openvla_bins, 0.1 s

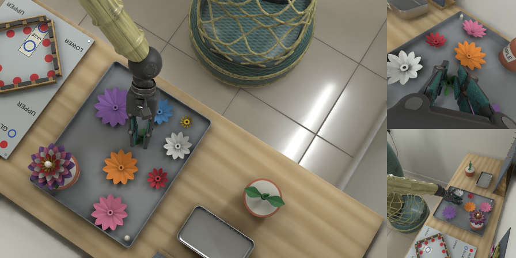R -146 25 1367, -11 83 55, -99 -15 3, 23. Camera 1382, 0 -21 -98

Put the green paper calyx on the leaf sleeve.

128 128 128 128 128 128 52
